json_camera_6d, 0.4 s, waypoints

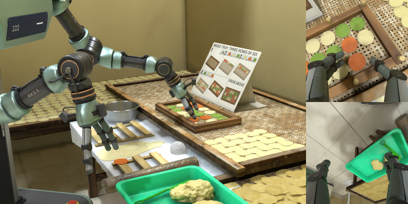R -133 137 1109, 24 95 21, 28 -27 92, 126, tips 0 -75 146, 12 74 147, -12 74 147. L 173 42 1851, 54 80 27, -9 37 -92, 62, tips 0 40 145, 12 -39 147, -12 -40 147. Base. Camera 653, -5 -96 -27
{"right": {"position": [-0.133, 0.137, 1.109], "rotation": [-0.931, 0.162, 0.326, 0.276, -0.271, 0.922], "gripper": 0.126, "thumb": [0.000, -0.075, 0.146], "index": [0.012, 0.074, 0.147], "middle": [-0.012, 0.074, 0.147]}, "left": {"position": [0.173, 0.042, 1.851], "rotation": [0.839, -0.470, -0.274, -0.093, 0.373, -0.923], "gripper": 0.062, "thumb": [0.000, 0.040, 0.145], "index": [0.012, -0.039, 0.147], "middle": [-0.012, -0.040, 0.147]}, "base": [0.000, 0.000, 0.000]}

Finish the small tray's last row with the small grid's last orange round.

{"right": {"position": [-0.133, 0.137, 1.109], "rotation": [-0.931, 0.162, 0.327, 0.276, -0.272, 0.922], "gripper": 0.126, "thumb": [0.000, -0.075, 0.146], "index": [0.012, 0.074, 0.147], "middle": [-0.012, 0.074, 0.147]}, "left": {"position": [0.142, -0.001, 1.809], "rotation": [0.803, -0.428, -0.413, -0.260, 0.373, -0.891], "gripper": 0.062, "thumb": [0.000, 0.040, 0.145], "index": [0.012, -0.038, 0.147], "middle": [-0.012, -0.039, 0.147]}, "base": [0.000, 0.000, 0.000]}
